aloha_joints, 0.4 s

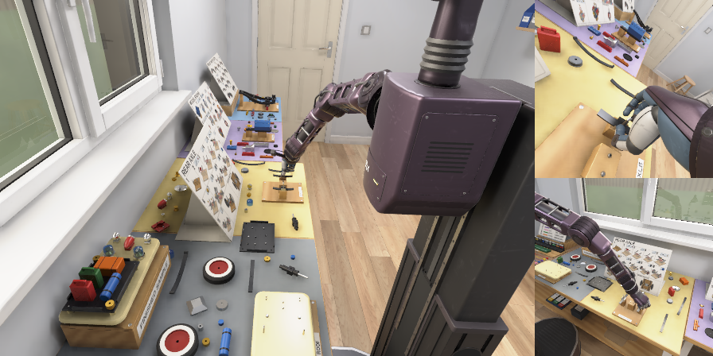R joints 32 75 -98 56 39 -22 138, 263 -661 59, 18 2 -98, -4 -100 -3, 9, tips 14 24 91, 14 55 92, 6 37 61, -8 33 54, -18 34 47. Torso joints 783. Base. Camera 315 531 734, 1 -86 -50, -100 -3 3
[0.558, 1.311, -1.714, 0.984, 0.684, -0.392, 2.416, 0.12, 0.014, 0.024, 0.091, 0.014, 0.055, 0.092, 0.006, 0.037, 0.061, -0.008, 0.033, 0.054, -0.018, 0.034, 0.047, 0.783, 0.000, 0.000, 0.000]

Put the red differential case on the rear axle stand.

[0.594, 1.446, -1.685, 1.168, 0.665, -0.462, 2.394, 0.11, 0.014, 0.023, 0.091, 0.014, 0.055, 0.092, 0.006, 0.036, 0.062, -0.009, 0.034, 0.055, -0.018, 0.033, 0.050, 0.783, 0.000, 0.000, 0.000]
